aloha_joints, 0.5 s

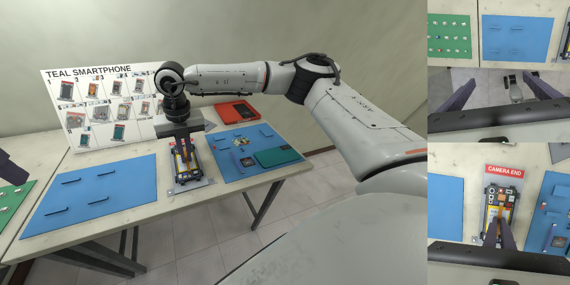R joints 99 29 -94 94 -82 90 -105, 475 -113 42, 0 0 -100, -18 -98 0, 9. L joints -34 136 55 99 128 -92 44, 418 249 208, 0 0 -100, 0 -100 0, 128. Torso joints 291. Head -28 42. Camera 144 -40 406, 65 -35 -67, -48 -88 0
[-0.598, 2.373, 0.952, 1.736, 2.226, -1.611, 0.767, 1.00, 1.729, 0.511, -1.639, 1.638, -1.434, 1.569, -1.835, 0.07, 0.291, -0.497, 0.733]

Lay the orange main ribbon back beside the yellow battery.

[-0.598, 2.373, 0.952, 1.737, 2.226, -1.611, 0.767, 1.00, 1.725, 0.511, -1.641, 1.640, -1.438, 1.566, -1.833, 0.39, 0.291, -0.496, 0.733]
